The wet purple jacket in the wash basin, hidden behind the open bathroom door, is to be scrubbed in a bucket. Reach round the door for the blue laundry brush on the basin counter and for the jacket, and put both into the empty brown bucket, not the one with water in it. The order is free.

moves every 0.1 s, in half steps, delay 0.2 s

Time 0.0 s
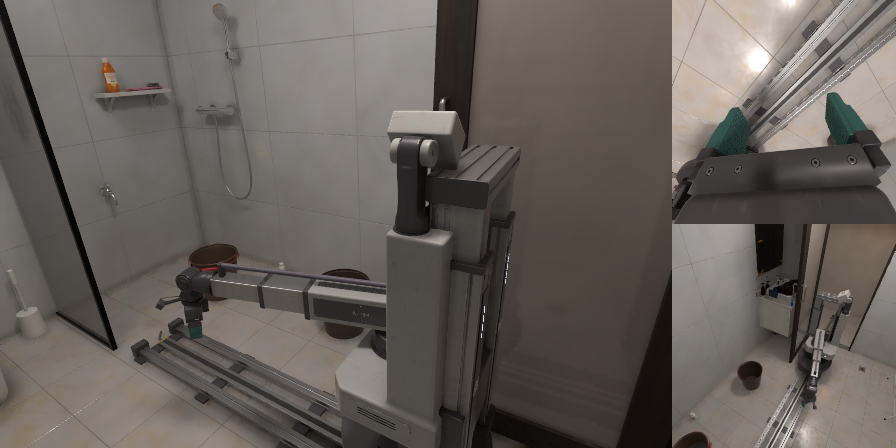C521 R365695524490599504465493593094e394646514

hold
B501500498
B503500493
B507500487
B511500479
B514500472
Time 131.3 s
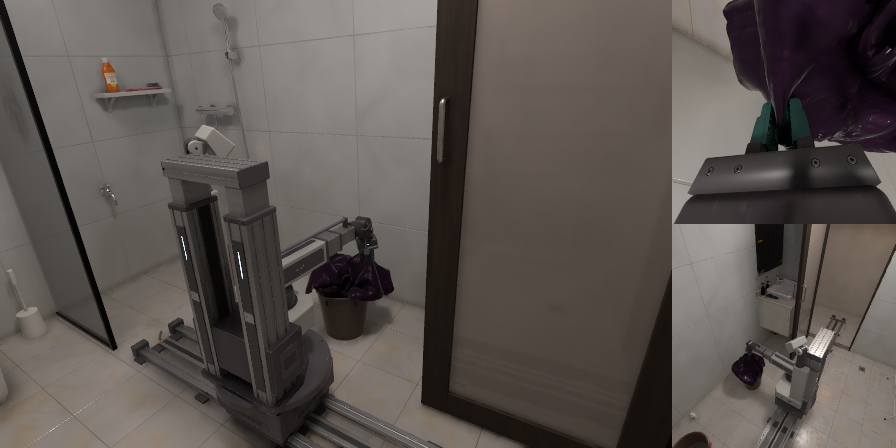C521 R526708665516598513402518489018e502661639

R437500495497496501500
R431502493499494502500
R427502491499494502500
R427502488
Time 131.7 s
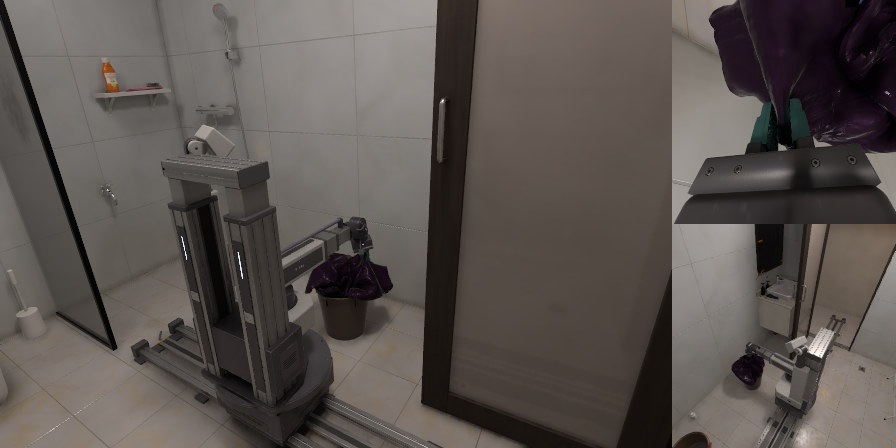C521 R518708664516598512402518488018e495661638

R428500487497496501500
R427500484496494502500
R428500482498494503500
R432500480498494503500
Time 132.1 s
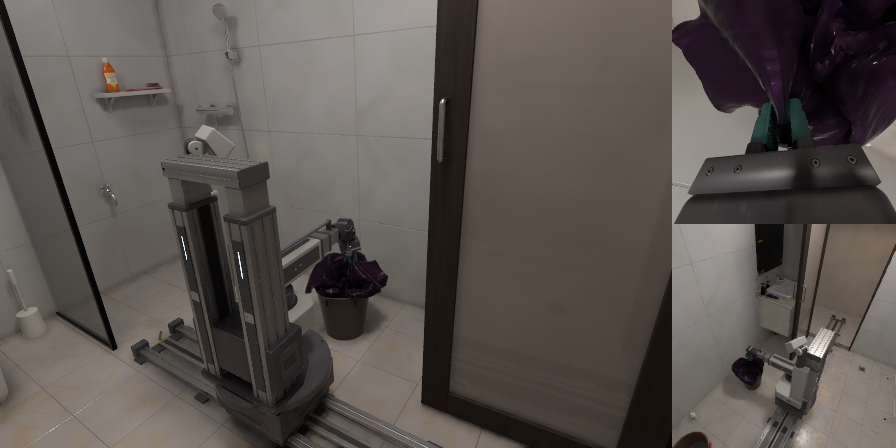C521 R503709662516598511403518485017e482661635

R443502482
R457502486
R477500492499498502500
hold
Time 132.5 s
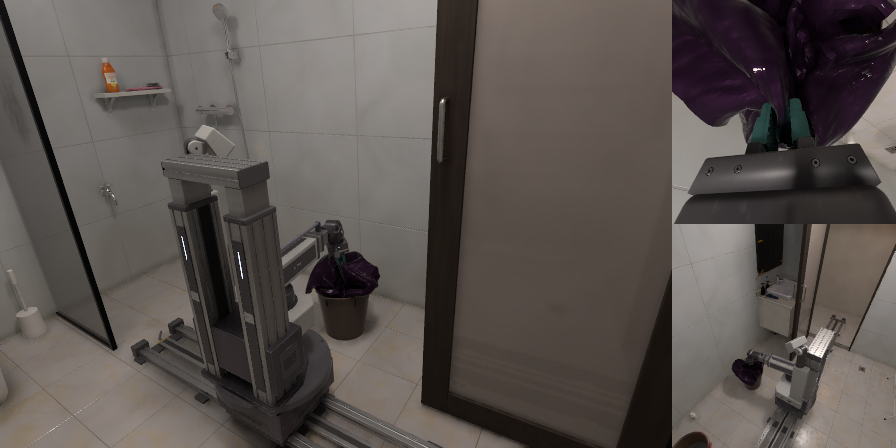C521 R490709658515598511403516481017e471661630

R498500499499498502500
hold
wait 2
R500504500
R500516500e500516500
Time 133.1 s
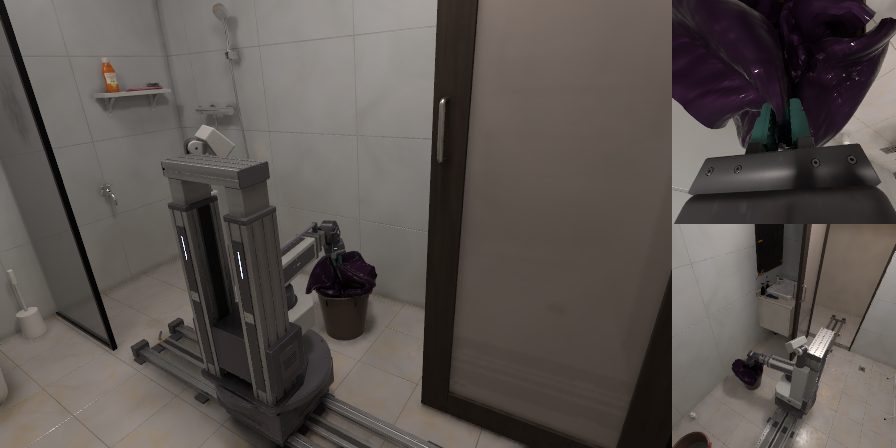C521 R487709657514598510403516480017e469661629

R500532500e500532500
R500548500e502542501
R500558500e503548502
R500560500e502548501
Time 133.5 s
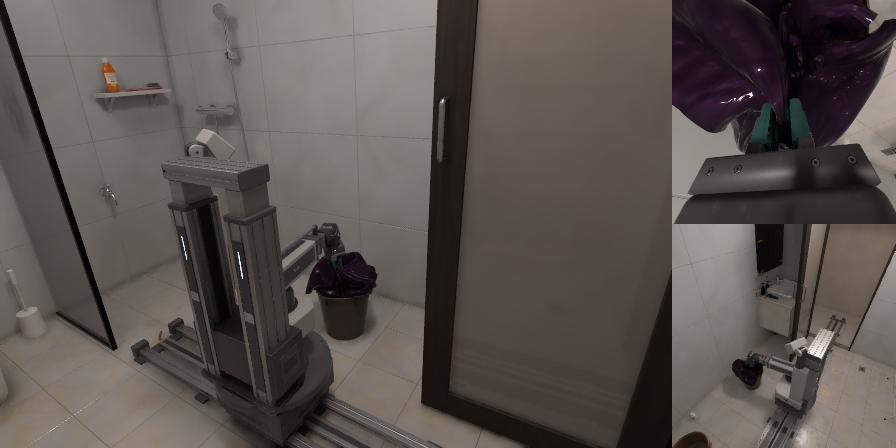C521 R487713657514598510403516480017e469664629

R500558500e502546501
R500558500e500546500
R500556500e500546500
R500552500e500546500
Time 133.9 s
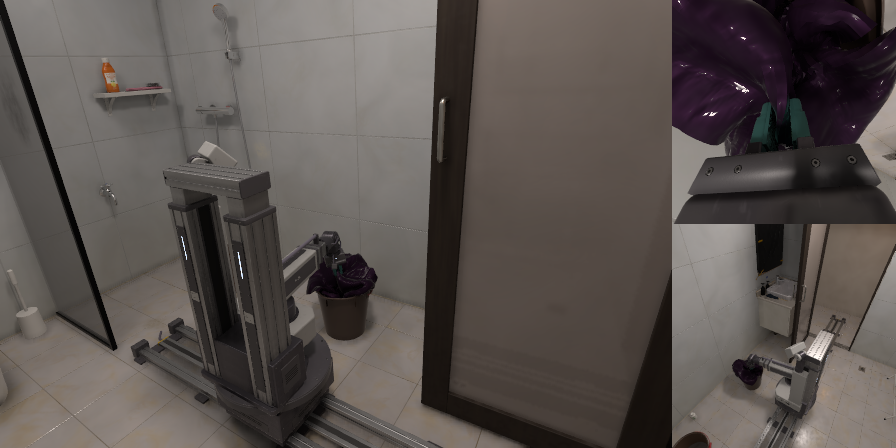C521 R487723657513599510403515480017e469674630

R500540500e498542499
Re498522499
hold
hold
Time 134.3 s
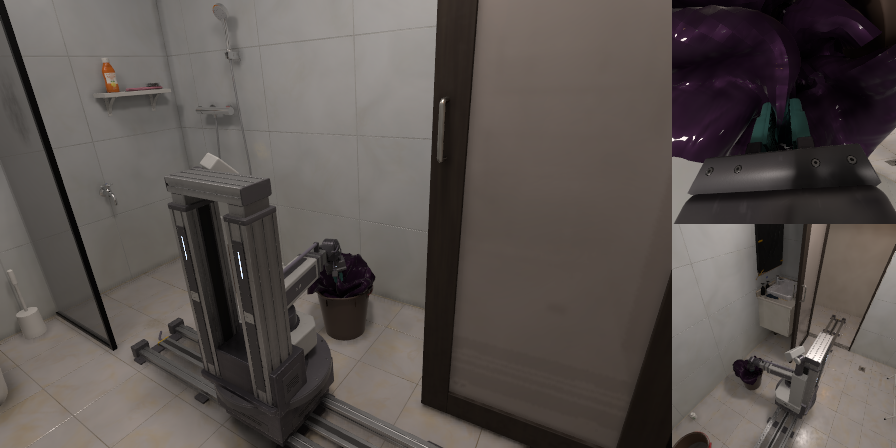C521 R487732657514598510403516480017e469684629

hold
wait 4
R500502500500500500540
R500502500500500500540
R500502500500500500540
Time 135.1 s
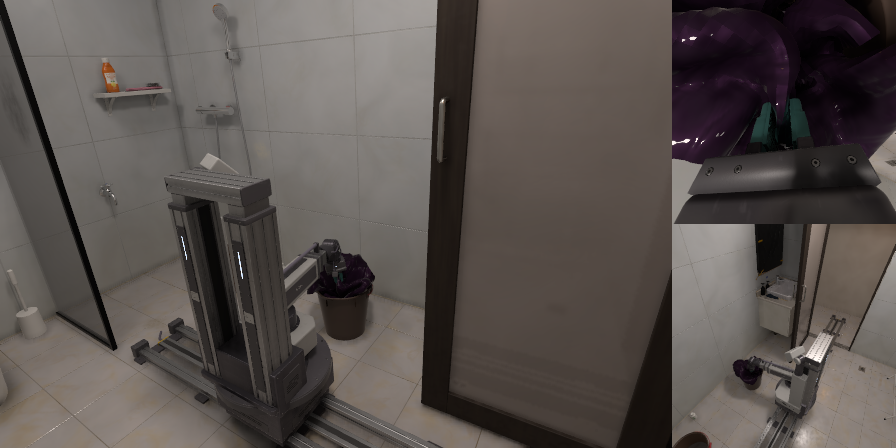C521 R487732657514598510403516480017e469684629

R500500500500500500540
R500500500500500500540
R500500500500500500537
hold
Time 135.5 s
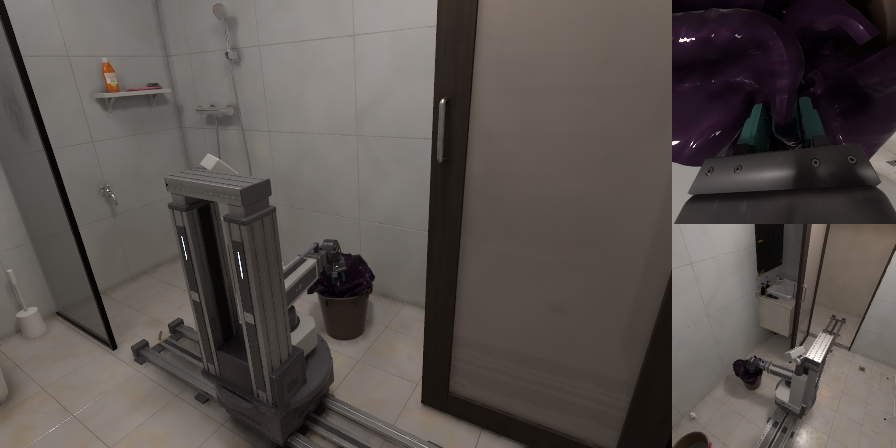C521 R487732657514598510403516480042e469684629

hold
hold
hold
hold
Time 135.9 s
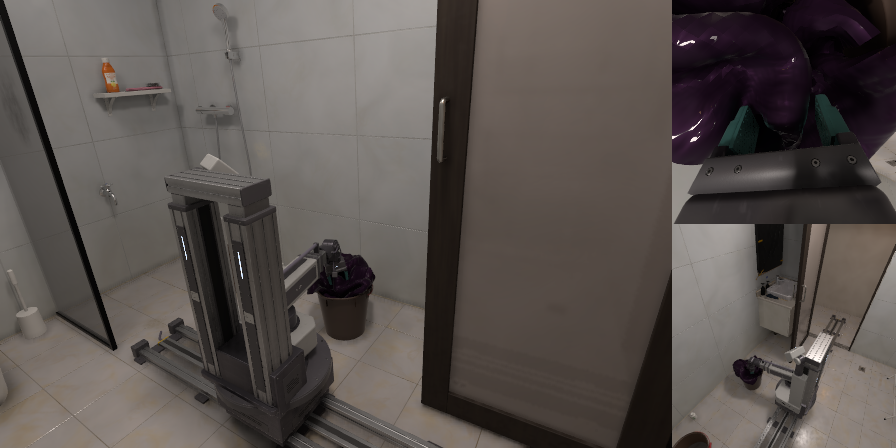C521 R487732657514598510403516480074e469684629

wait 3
R500498500
R500492500e500492500
R500480500e500480500
R500468500e500468500
R500456500e500460500
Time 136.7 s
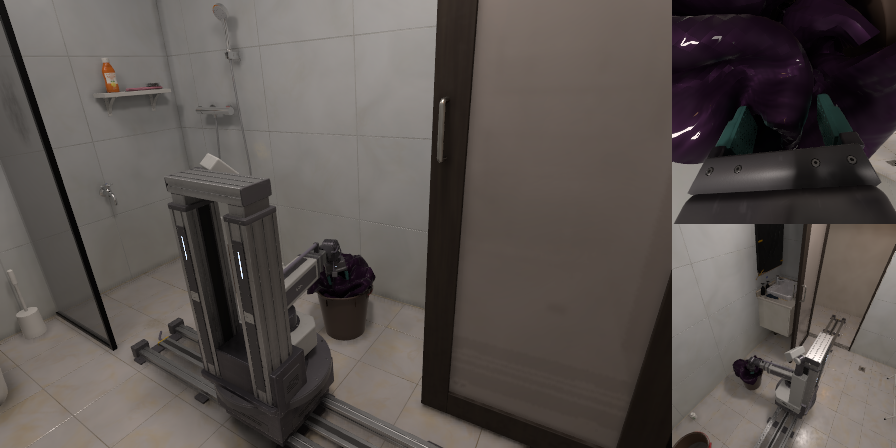C521 R487732657514598510403516480075e469684629

R500446500e498454499
R500438500e497454498
R500440500e498454499
R500440500e500454500
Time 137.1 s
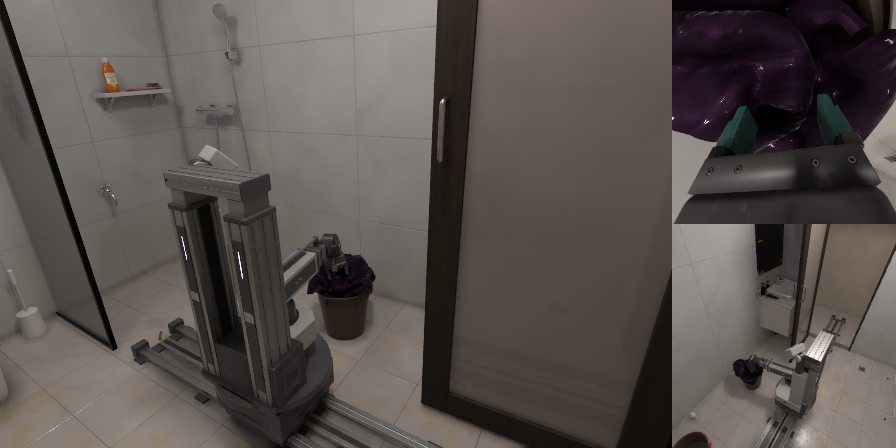C521 R487724657515598511403516480075e469676629

R500442500e500454500
R500440500e500454500
R500442500e500454500
R500440500e500454500
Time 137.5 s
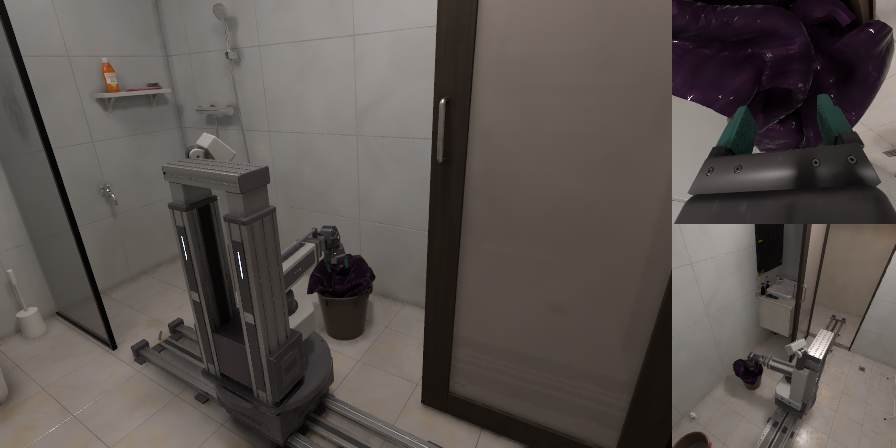C521 R487714657515598511403517480075e469666629

R500442500e500454500
R500440500e500454500
R500442500e500454500
R500442500e500454500
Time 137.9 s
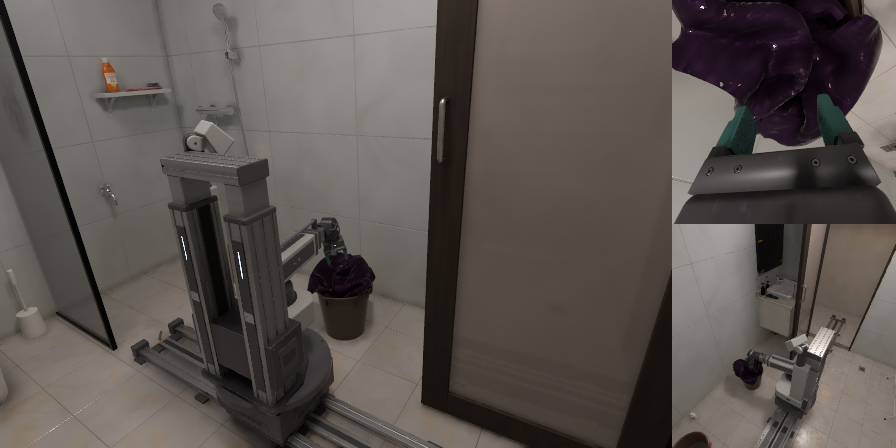C521 R487704657515598511403517480075e469656629

R500446500e502454501
R500456500e503454502
R500470500e502470501
hold
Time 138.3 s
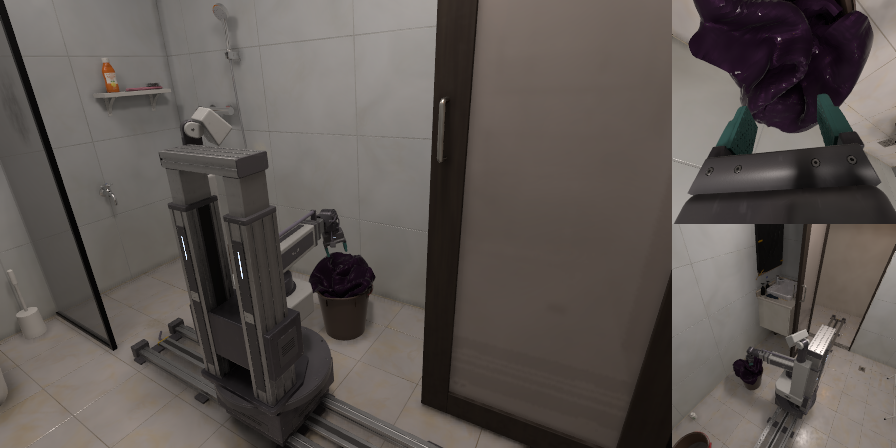C521 R487694657515598511403517480075e469646629

hold
hold
R495500516502512504519
R487500532506528506500
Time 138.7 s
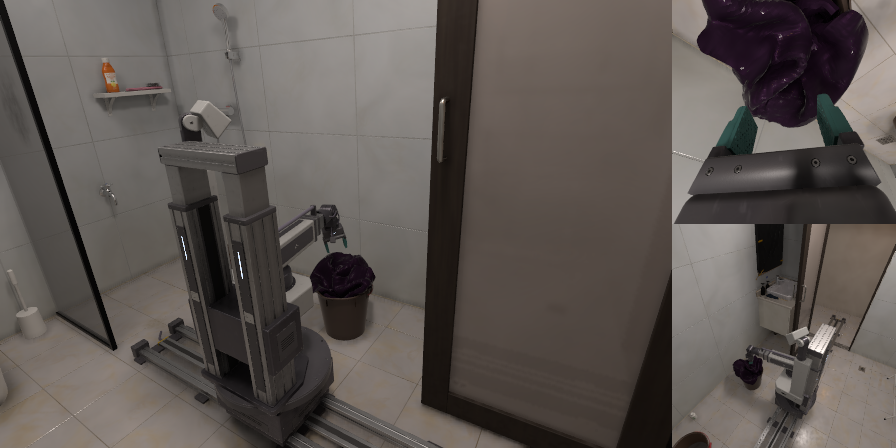C521 R487690657514598510403516480075e469642629

R480498546507540507500
R475498553509546508500
R475500558510550511500
R472502558510550511500
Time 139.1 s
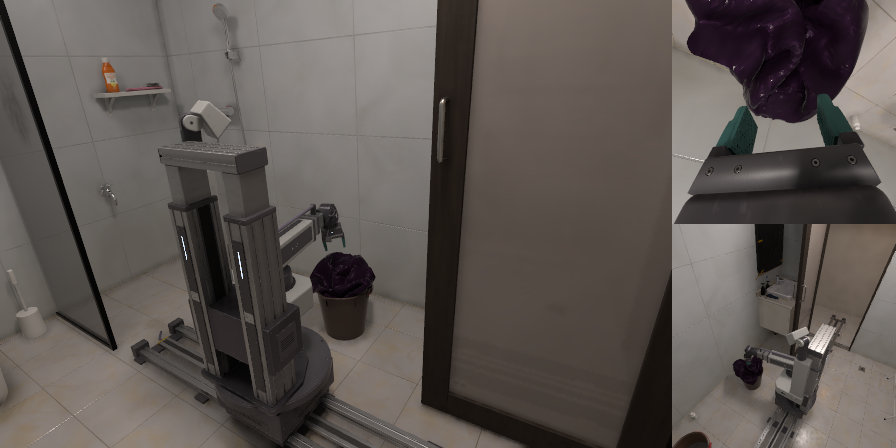C521 R484690663513599511401513498076e468642634

R470500557510550511500
R468500558510550511500
R466500557509550513500
R465500554507548512500
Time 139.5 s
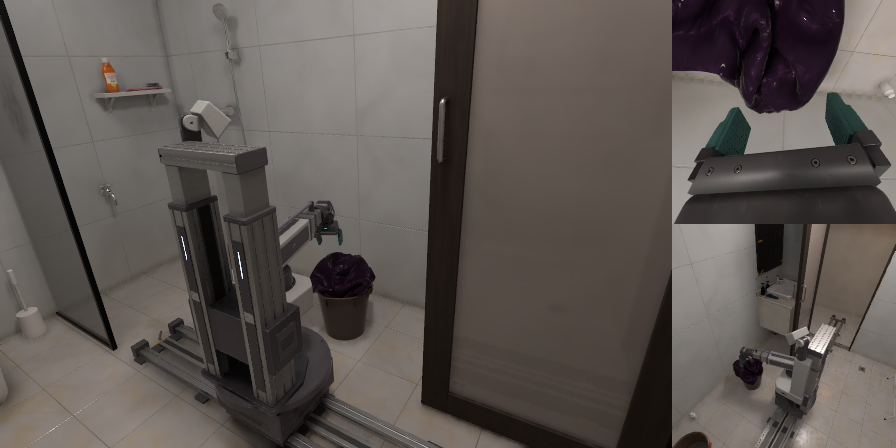C521 R479690675510599514406505533094e465642644

R473500542505540510500
R480500530505528508500
R489500517504514505500
hold
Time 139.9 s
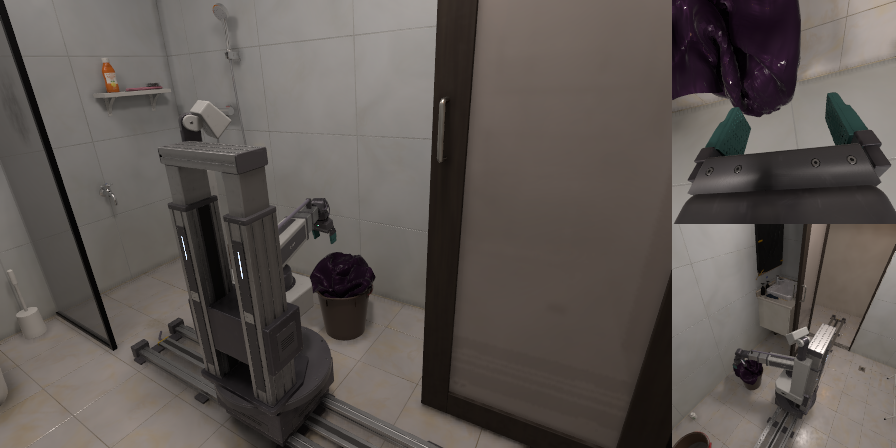C521 R472690685508599515422496563094e461642654

R500500500500500500500
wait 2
R500502500
R500512500e500512500
R500526500e500524500
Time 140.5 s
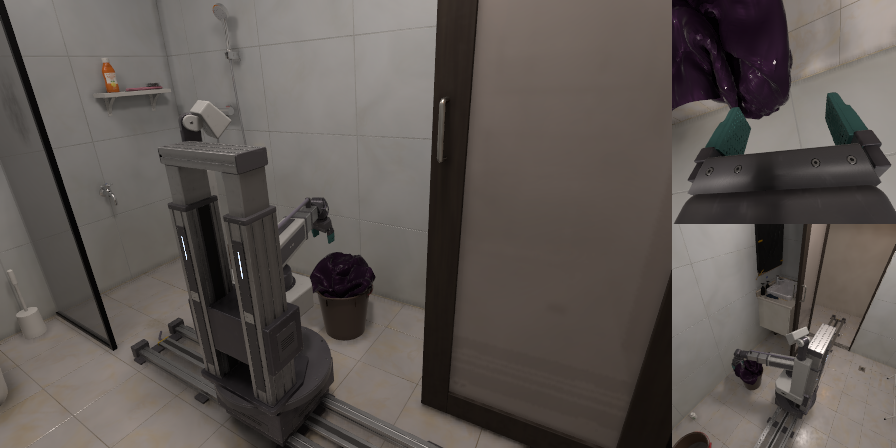C521 R471690687507598516426494568094e461642655

R500538500e500538500
R500550500e502542501
R500560500e501546503
R500560500e501546503
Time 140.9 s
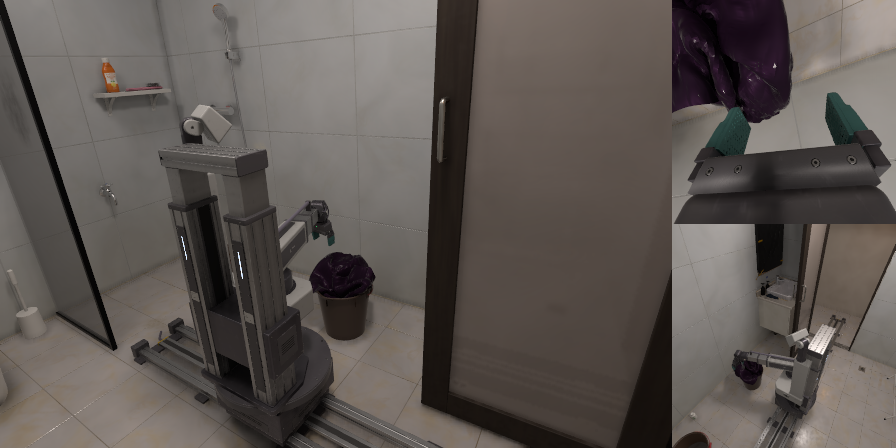C521 R471694687507598516426494567094e461646655

R500560500e502546501
R500558500e500546500
R500560500e500546500
R500558500e500546500
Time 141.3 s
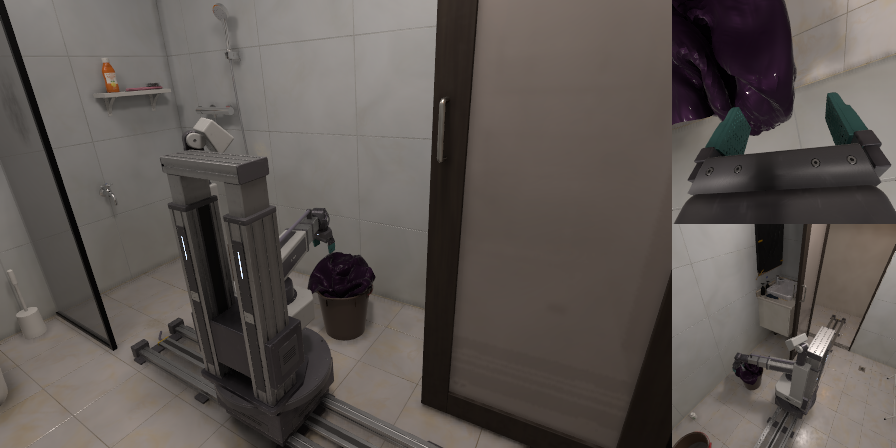C521 R471704687506599515426494567094e461656656

R500560500e500546500
R500558500e500546500
R500560500e500546500
R500558500e500546500
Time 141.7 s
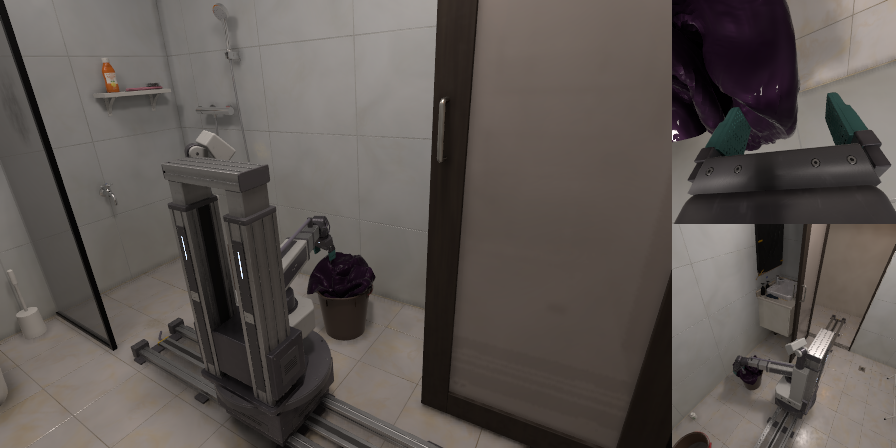C521 R471714687506599515426494567094e461666656

R500558500e500546500
R500554500e501546498
R500542500e499542497
R500526500e499526497
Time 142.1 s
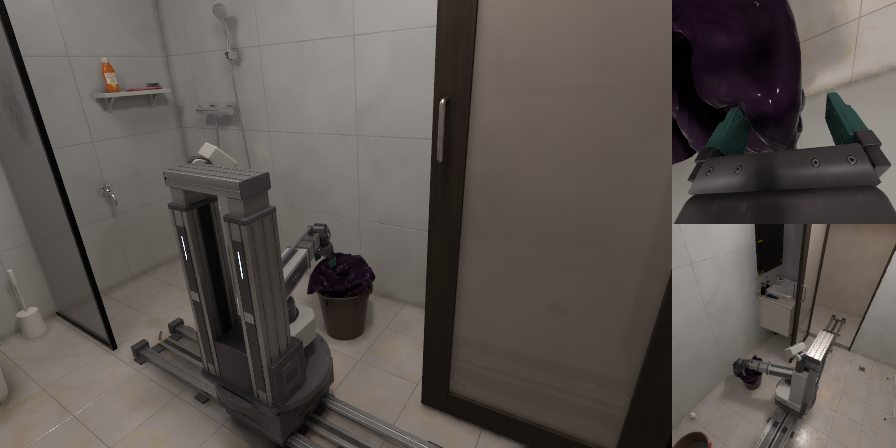C521 R471724687506599515426494567094e461676656

hold
hold
hold
hold
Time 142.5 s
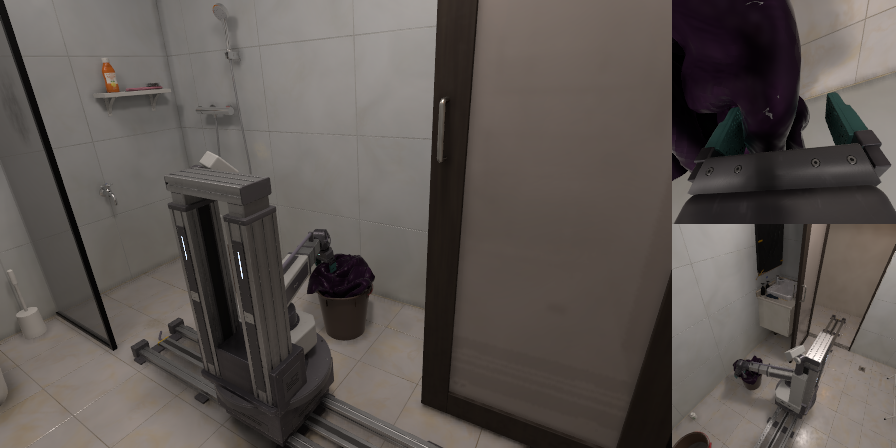C521 R471730687507599516426495568094e460682655

hold
R499500502502500501460
R499500502502500501460
R500500500501500503460
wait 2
R499500502500500500460
R499500502500500500460
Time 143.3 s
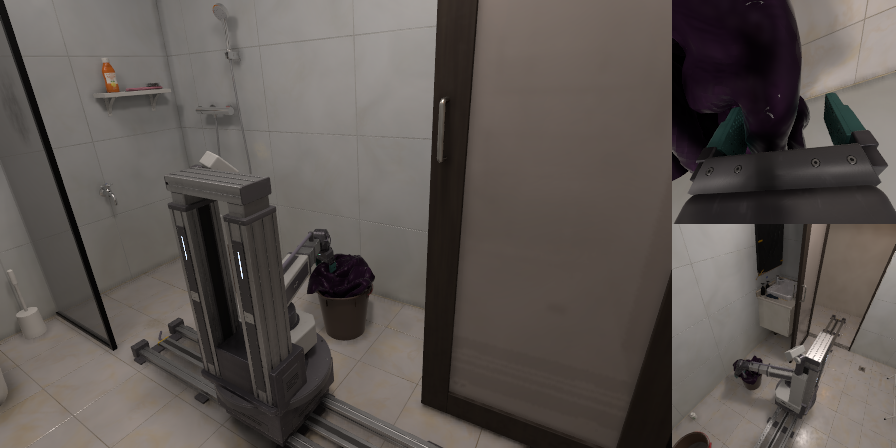C521 R471730687506599516427494568086e461682655

R499500502502500501490
R499500502502500501490
R498500503502500501490
R498500503502500501490
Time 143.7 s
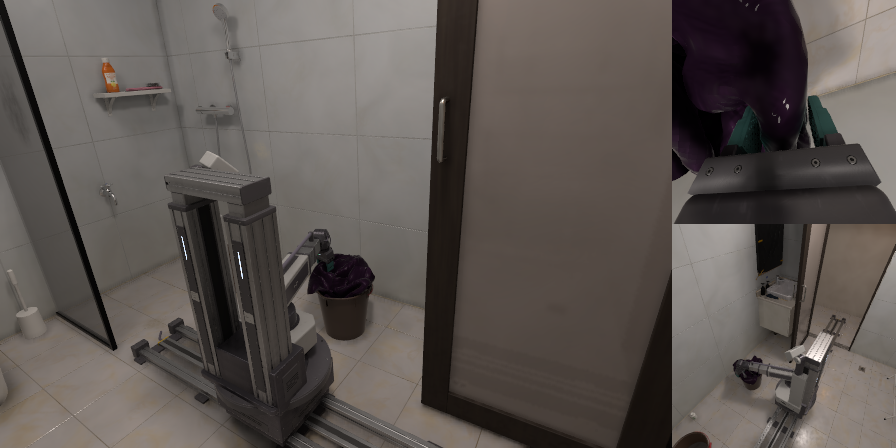C521 R471730687507599515427494568051e461682655

R498500503502500501490
R499500502500500500490
R499500502500500500490
R499500502502498501490
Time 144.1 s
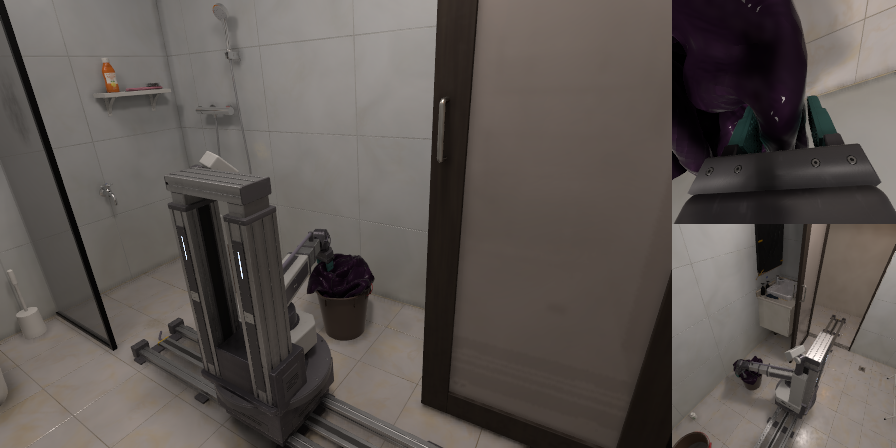C521 R471730687507599516427494568050e461682655

R498500503502498501490
R499500502502500501490
R499500502502500501490
R499500502502500501490
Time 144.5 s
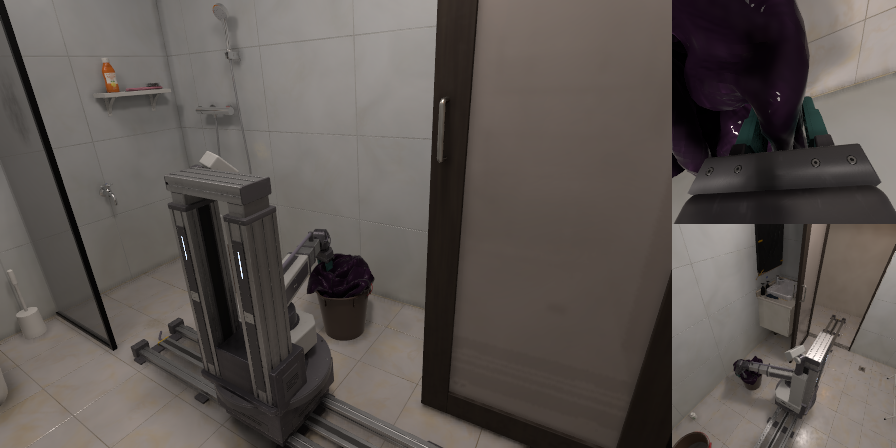C521 R471730687507599516426495567038e461682655

R498500503502500501490
R498500503501500503490
R498500503501500503490
R499500502500500500490
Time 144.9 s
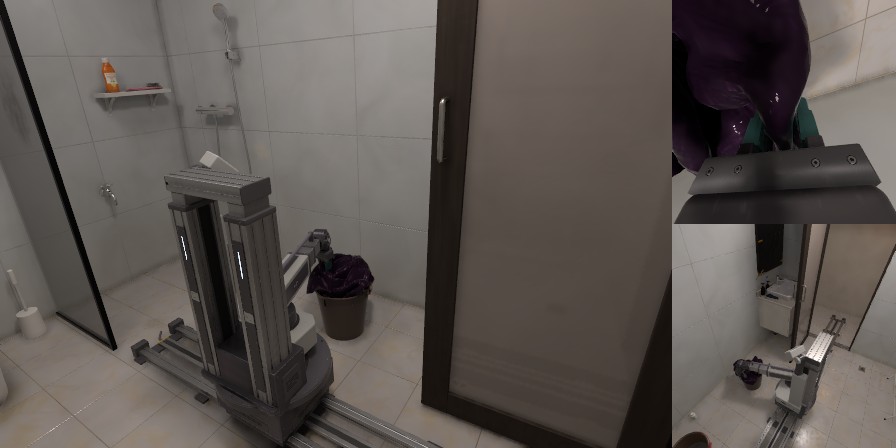C521 R471730687507598516426494568026e461682655

R499500502500500500490
R498500503502500501490
R498500503502500501490
R499500502502500501490
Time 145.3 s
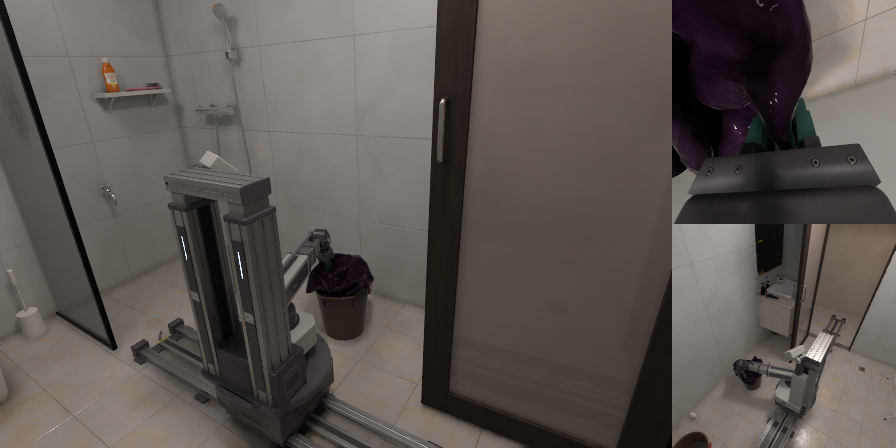C521 R471730687507599515426495567026e461682655

R499500502502502501490
R498500503502502501490
hold
hold
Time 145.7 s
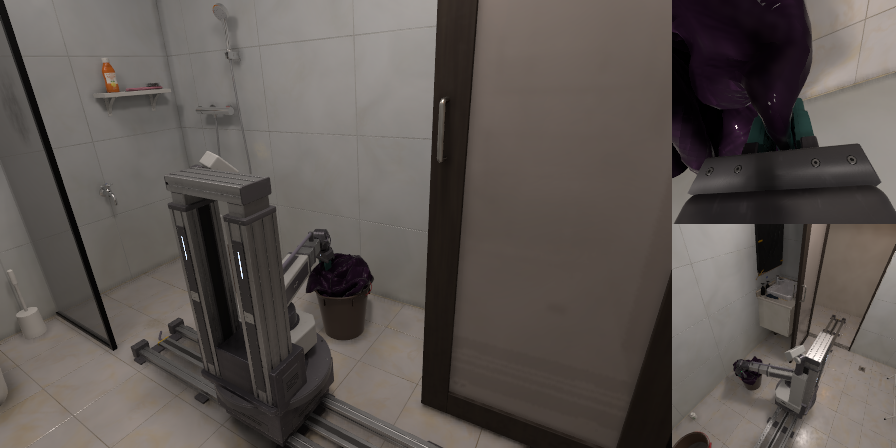C521 R471730687507598516426494567022e461682655

R497500501499500502490
R499500502499500502490
R499500502502500501490
hold
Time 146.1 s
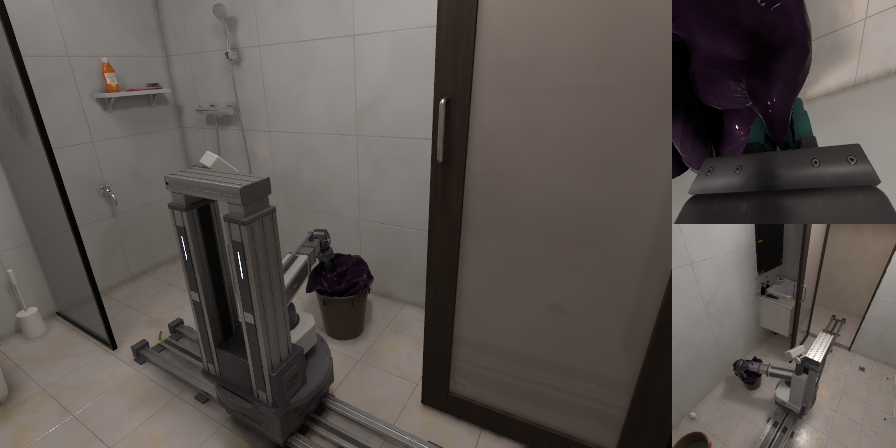C521 R471730687507599515427495568021e461682655

hold
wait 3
R498500503
R498490503e501490503
R498474503e499472502
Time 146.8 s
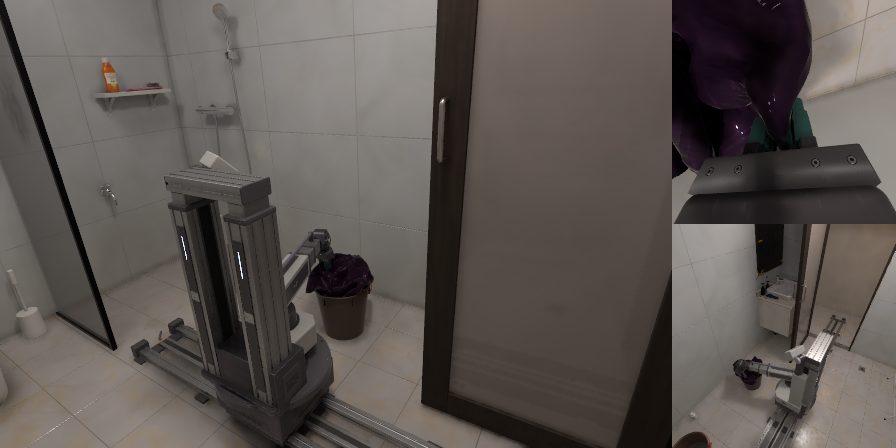C521 R471730687507598516426495567021e461682655

R498454503e500460500
R499442502e499454497
R499438502e499452497
R499440502e498454499
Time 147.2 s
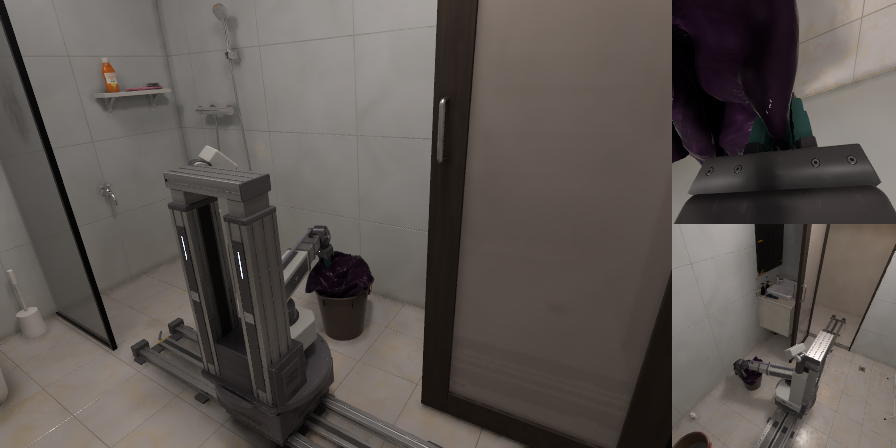C521 R471724687507598516426494568021e461677655

R499442502e500454500
R499452502e501454503
R499468502e501468503
hold
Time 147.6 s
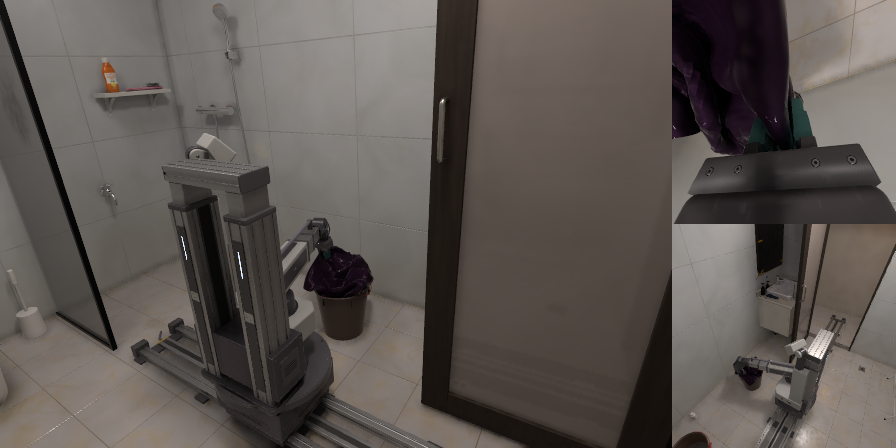C521 R471714687507598516427494568021e461667655

hold
hold
hold
hold
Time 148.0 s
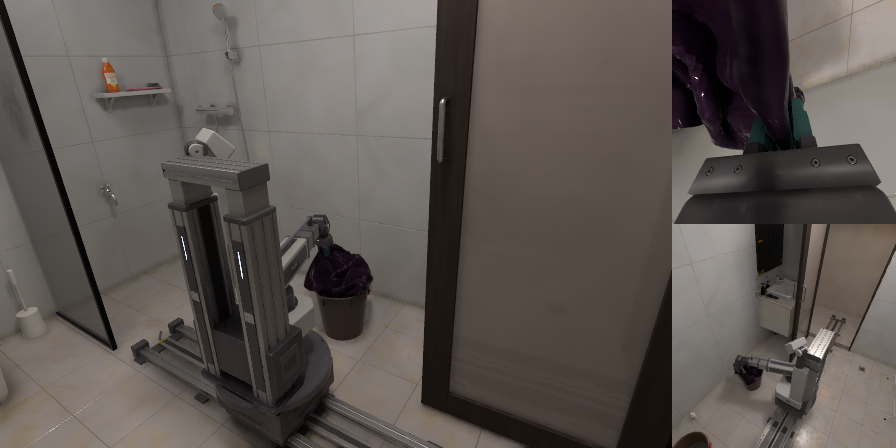C521 R471711687507599516427494568021e461663655

R516500486
R535500472
R548500459499500497500
R552498453
R554498449
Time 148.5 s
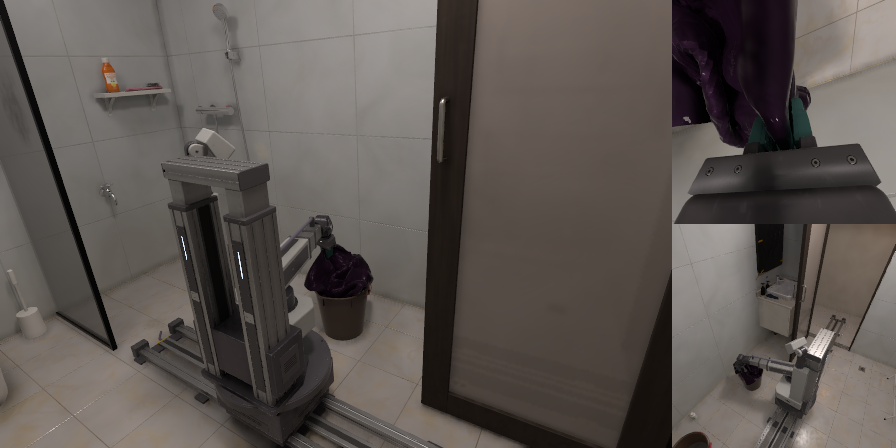C521 R475711684506598516426494567021e463663653

R552498448499502497500
R551500447
R549500446498502496500
R539500454
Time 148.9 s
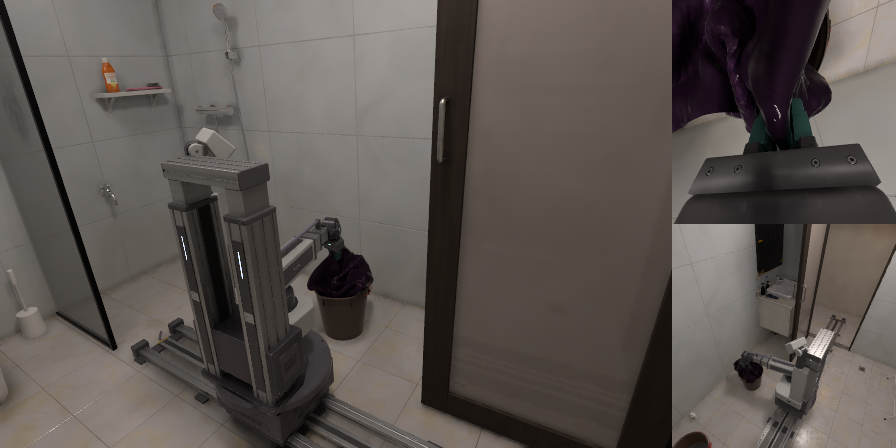C521 R486711673508598516426495568021e471663644

R527500465498502496500
R516500479
R507500493
hold
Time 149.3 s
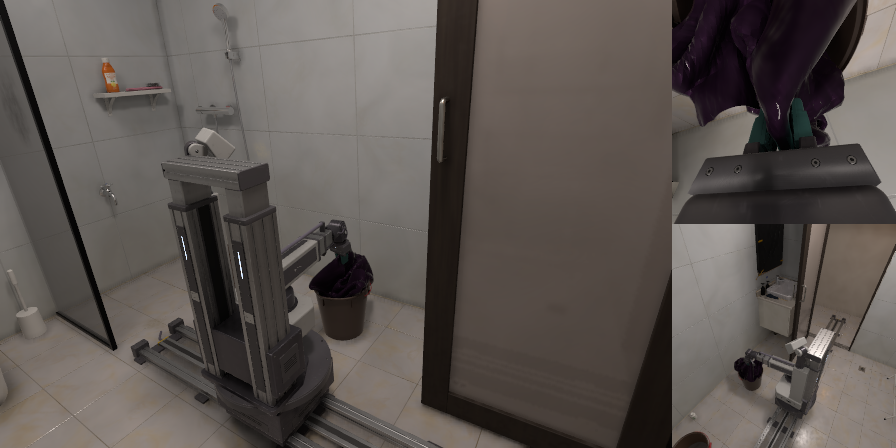C521 R493711665509599515427497568021e477663636

hold
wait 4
R500510500e499512497
R500524500e499526497
R501542498e501538498
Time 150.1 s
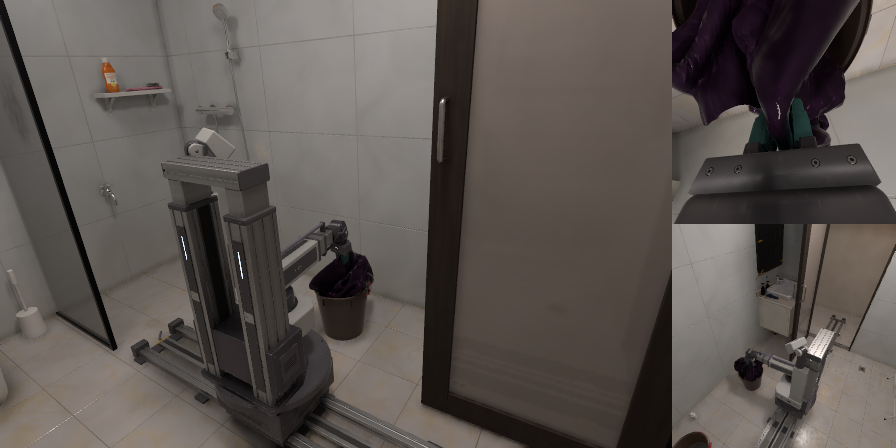C521 R494711664509599514427497568021e477663635

R501554498e502546501
R500560500e502548501
R500558500e502548501
R500558500e502546501
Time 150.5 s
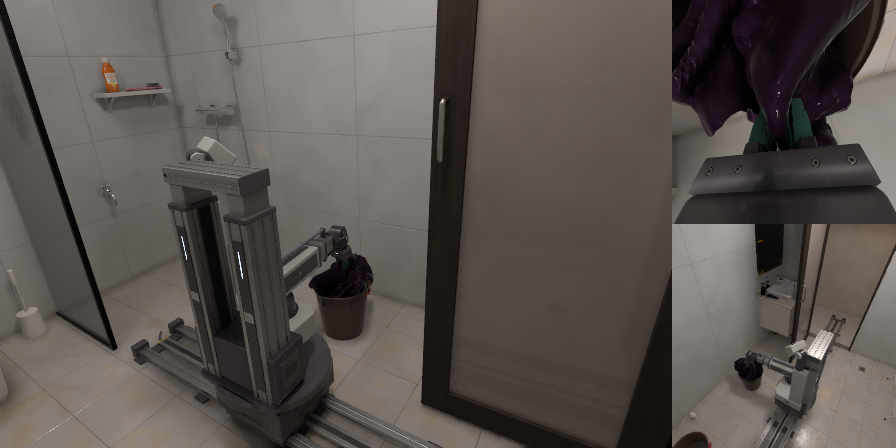C521 R494719664509599514427497568021e477670635

R500556500e500546500
R502546501e499546497
R502530501e501532498
Re501512498
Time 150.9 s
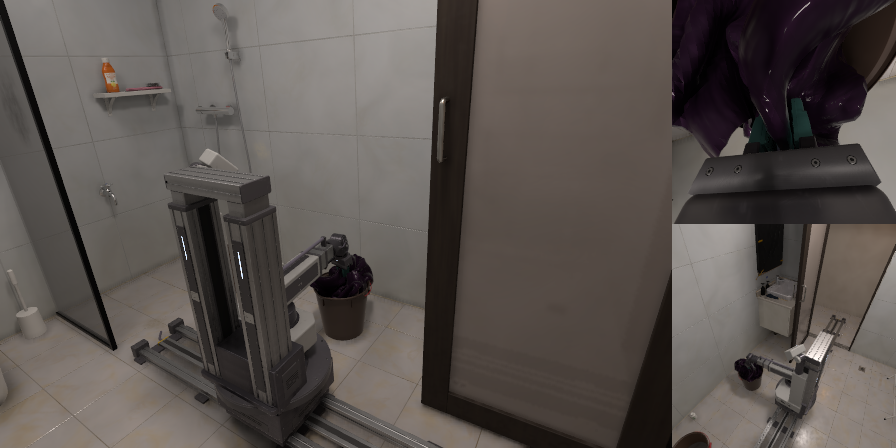C521 R493729664509599514427497568020e477680635

hold
R500498500
hold
hold
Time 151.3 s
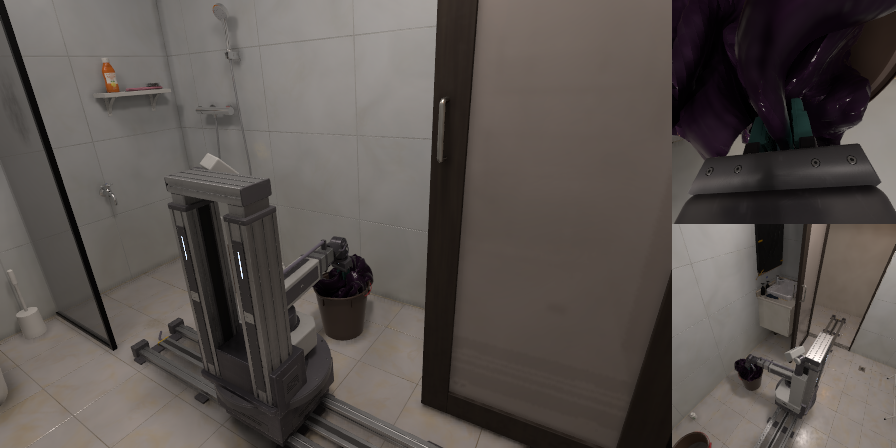C521 R494732664510598515427497568020e477684635

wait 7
R500498500
hold
hold
hold
hold
R500502500500500500540
R500502500500500500540
R502502501500500500540
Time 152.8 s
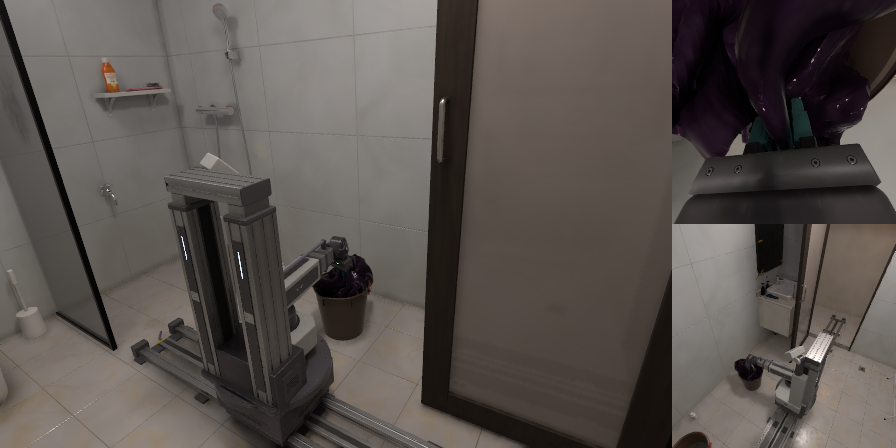C521 R493732664510598514427497568020e477684635

R502500501500500500540
R500500500500500500540
R500500500500500500540
R500500500500500500535
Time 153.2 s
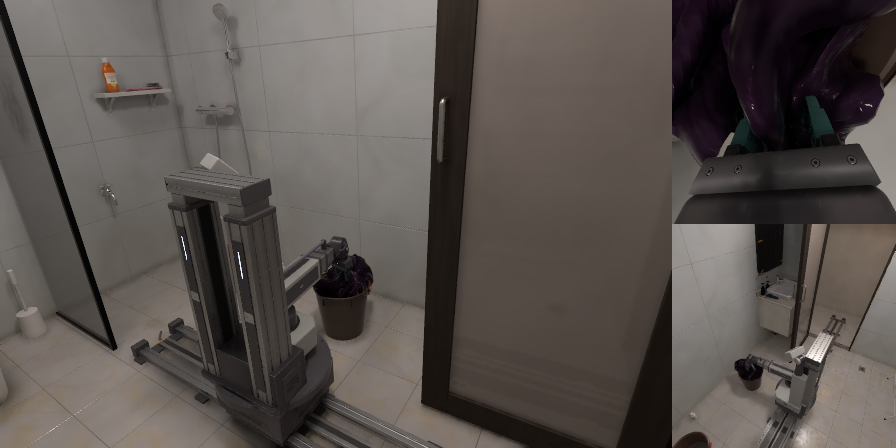C521 R494732664509599515427497568055e477684635

hold
hold
hold
hold
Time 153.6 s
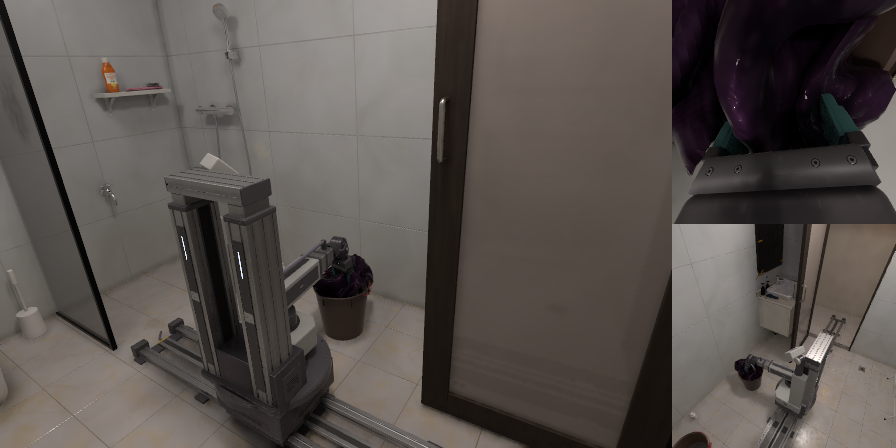C521 R493732664509599515427497568086e477684635

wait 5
R500498500
R500492500e500492500
R501480498e500480500
R501468498e500468500
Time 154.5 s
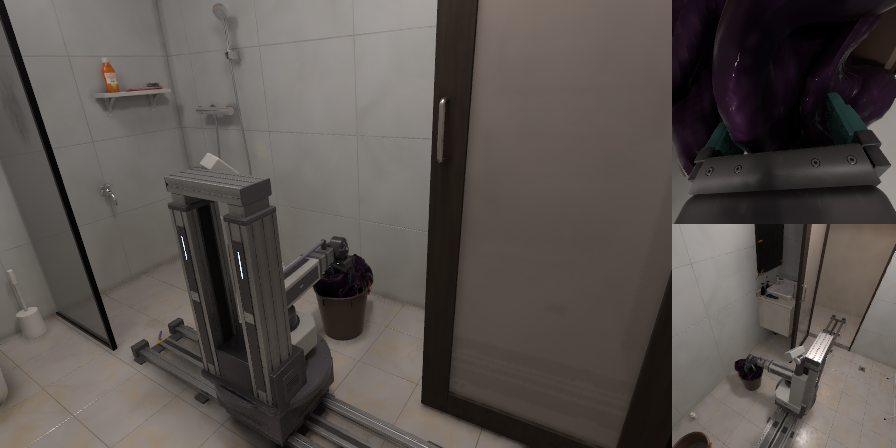C521 R493732664509598515427497568093e477684635

R500456500e498460499
R500448500e498454499
R500438500e497452498
R500438500e497454498
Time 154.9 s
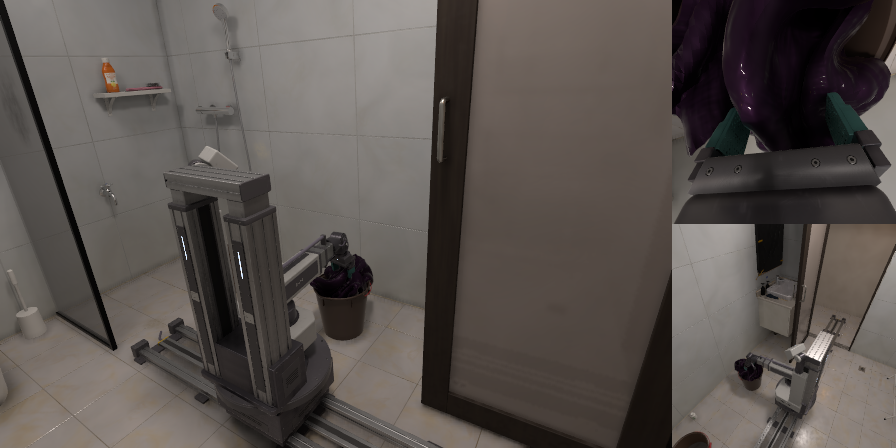C521 R493725664509598515427497568094e477678635

R500442500e498454499
R500440500e500454500
R500440500e500454500
R500442500e500454500
